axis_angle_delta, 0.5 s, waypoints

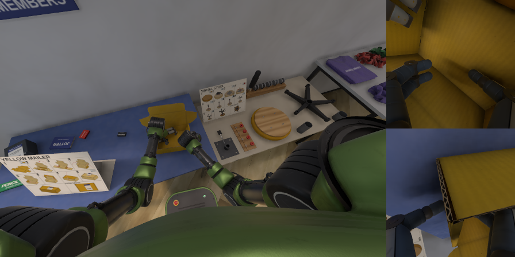R 497 -70 25, 40 19 -90, -2 98 20, 17, tips 0 -16 127, 12 20 130, -12 18 131. L 544 54 31, 21 -46 -86, -28 82 -50, 60, tips 0 39 138, 12 -38 139, -12 -38 139. Base. Camera 96 -13 903, 48 -10 -87, -20 -98 0

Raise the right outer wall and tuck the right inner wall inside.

right position: 0.0 -0.2 0.5; rotation: 0.90 -0.18 0.40 14.8; gripper: 0.0; thumb: 0.0 1.2 -0.7; index: 0.0 -1.3 -0.6; middle: 0.0 -1.4 -0.8
left position: -0.1 0.1 -0.6; rotation: -0.91 -0.24 -0.35 0.2; gripper: 7.1; thumb: 0.0 1.2 0.1; index: 0.0 0.0 0.0; middle: 0.0 0.0 0.0
base: 0.0 0.0 0.0
